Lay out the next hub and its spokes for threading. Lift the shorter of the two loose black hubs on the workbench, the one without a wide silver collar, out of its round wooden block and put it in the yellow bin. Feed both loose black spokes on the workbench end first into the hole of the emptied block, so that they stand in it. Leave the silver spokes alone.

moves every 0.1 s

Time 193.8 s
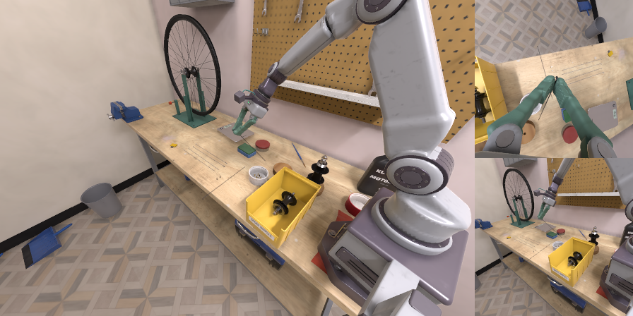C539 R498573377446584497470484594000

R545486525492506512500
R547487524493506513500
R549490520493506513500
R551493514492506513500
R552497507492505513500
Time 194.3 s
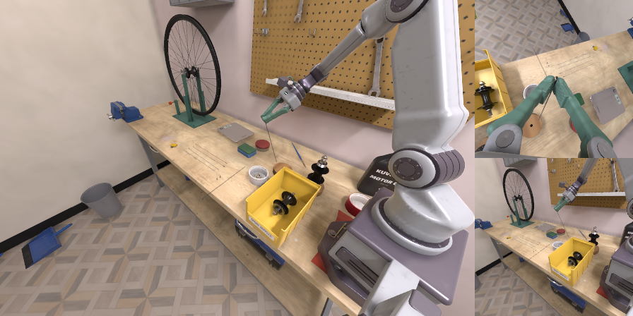C539 R524566389427568493484492598000

R553502500492505513500
R541504497494504510500
R519503497497502504500
hold
hold
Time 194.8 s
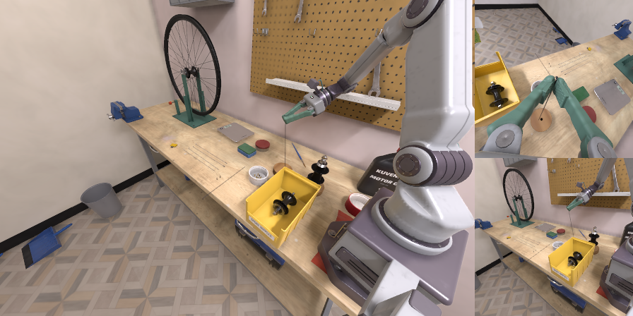C539 R543566390416553493491500600000

hold
R500500500
R500500501
R499501502
R498502503
R497502504
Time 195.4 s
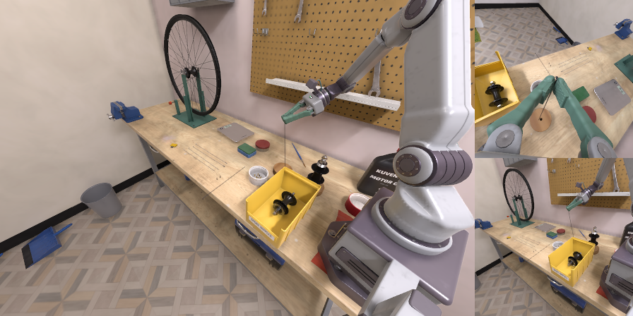C539 R542567390416554493491500600000

R497502505
R497502505
R497503504
R498504503
R499504502
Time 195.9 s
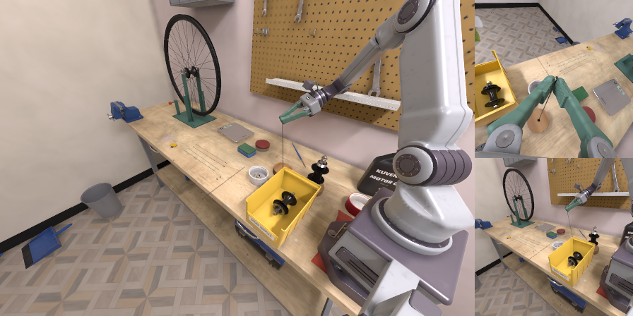C539 R541568393416554493491500600000

R500505501
R500505501
R500505500
R500505500
R501506500
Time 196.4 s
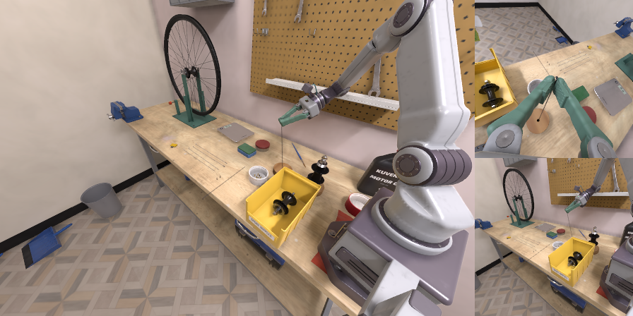C539 R541571393416554493491500600000

R501506500
R501506500
R500505500
R500505500
R500506500
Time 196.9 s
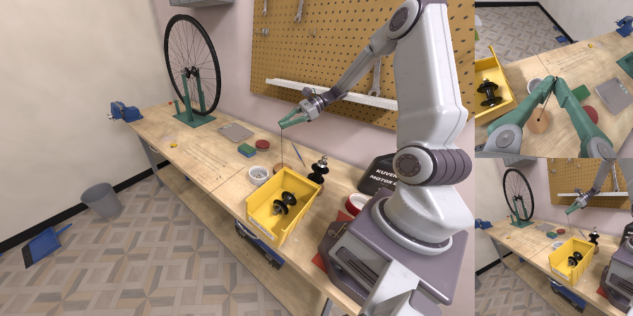C539 R541574393416554493491500600000

R501506500
R501505500
R501505500
R500505500
R500506500
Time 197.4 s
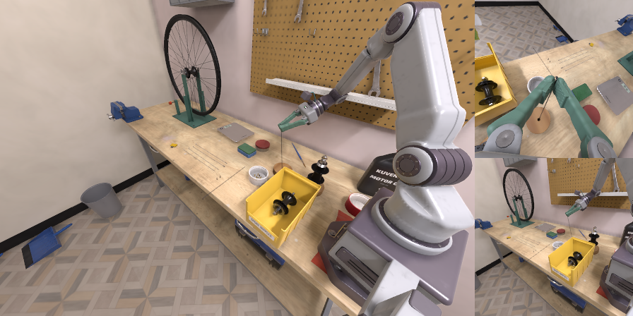C539 R541577393416554493491500600000

R500506500
R500500500
R501500500
hold
hold
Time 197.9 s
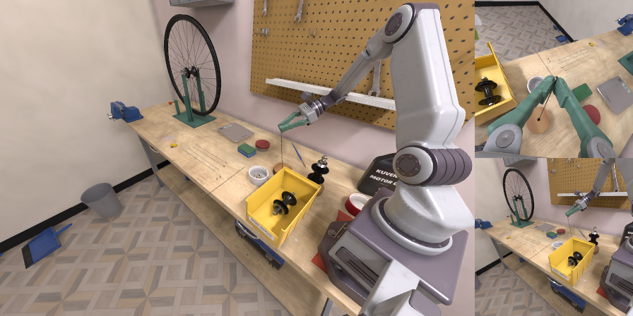C539 R541577393416554493491500600000

hold
hold
R500500500500500500516
hold
hold
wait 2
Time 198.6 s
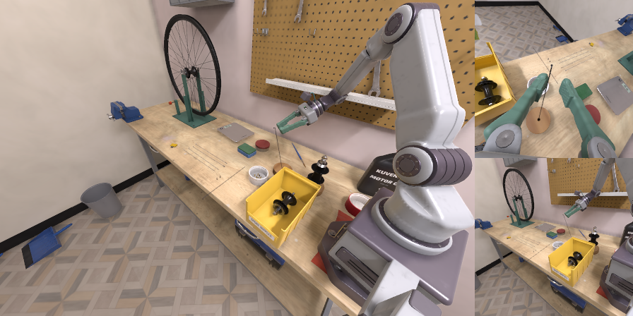C539 R541577393416554493491500600022

hold
R514484500503498495500
R525469497506495489500
R514473486508494486500
R492487472509494485500
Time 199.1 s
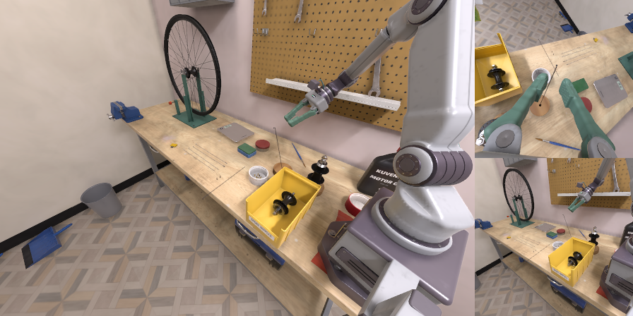C539 R547568389426567493484493598022

R475497463509494486500
R468503460508494487500
R465506459508495487500
R464508460508495487500
R463511463508494487500
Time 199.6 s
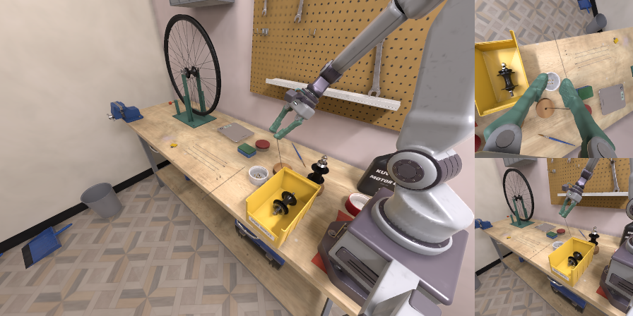C539 R529570368446584499471483594022

R461516466508494487500
R461521472508494486500
R461526477508494486500
R462529483508494487500
R465530489507495488500
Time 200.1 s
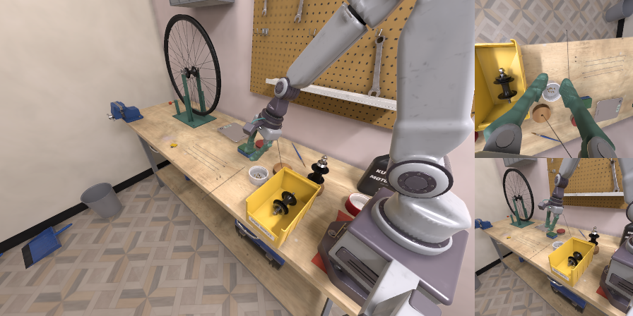C539 R509583355469595508456478587022

R466532493507495489500
R465536496507495488500
R466539499507495488500
R467542502508495488500
R467543504508495488500
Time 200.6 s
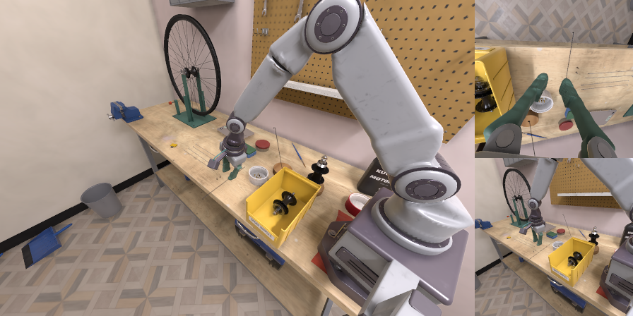C539 R491604354490598519443479579022

R467544506508495488500
R469541507507495488500
R472538506507496489500
R474534505507496490500
R478529505506497492500
